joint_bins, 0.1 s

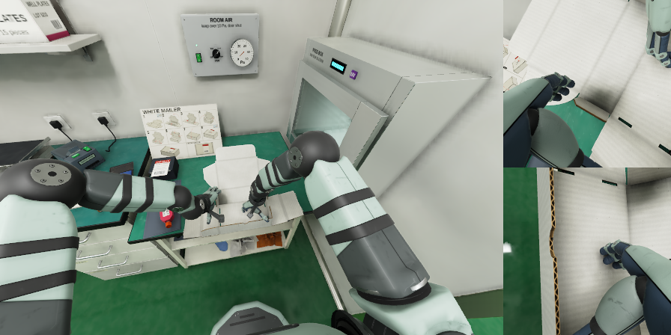R joints 114 -7 14 91 5 -13 -31, 478 -90 823, -34 -30 -89, 69 57 -45, 81, tips 12 -32 88, 18 111 89, 4 107 92, -11 111 88. L joints 113 16 39 109 27 29 -25, 518 77 884, 6 1 -100, -95 31 -6, 81, tips 12 31 89, 18 -110 90, 3 -110 91, -10 -111 88. Torso joints 757. Base. Camera 131 -11 1493, 69 -12 -71, -17 -99 0

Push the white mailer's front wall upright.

128 128 128 128 128 128 128 255 128 128 128 128 128 128 128 128 128 128 128 128 128 128 125 113 123 104 113 255 129 128 128 128 128 128 128 128 128 128 128 128 128 128 128 128
